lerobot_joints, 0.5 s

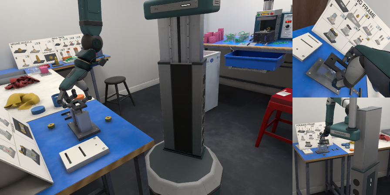R joints 22 66 105 -28 7, 559 -183 896, 3 6 -100, 89 -46 -1, 23, tips 16 21 106, 17 73 108, 6 45 62. Torso joints 858. Base. Camera 969 345 1164, -80 -46 -39, -46 88 -10
{"j1.pos": 22.1, "j2.pos": 65.6, "j3.pos": 105.5, "j4.pos": -28.0, "j5.pos": 6.6, "grip.pos": 24, "thumb_x.pos": 16.2, "thumb_y.pos": 20.5, "thumb_z.pos": 106.3, "index_x.pos": 16.8, "index_y.pos": 73.0, "index_z.pos": 107.6, "middle_x.pos": 6.4, "middle_y.pos": 44.8, "middle_z.pos": 62.4, "t1.pos": 858.0, "forward.pos": 0.0, "left.pos": 0.0, "turn_left.pos": 0.0}

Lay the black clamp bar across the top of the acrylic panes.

{"j1.pos": 22.1, "j2.pos": 67.9, "j3.pos": 103.8, "j4.pos": -28.7, "j5.pos": 6.6, "grip.pos": 8, "thumb_x.pos": 16.5, "thumb_y.pos": 23.6, "thumb_z.pos": 105.3, "index_x.pos": 17.5, "index_y.pos": 68.2, "index_z.pos": 106.4, "middle_x.pos": 6.5, "middle_y.pos": 44.8, "middle_z.pos": 62.3, "t1.pos": 858.0, "forward.pos": 0.0, "left.pos": 0.0, "turn_left.pos": 0.0}
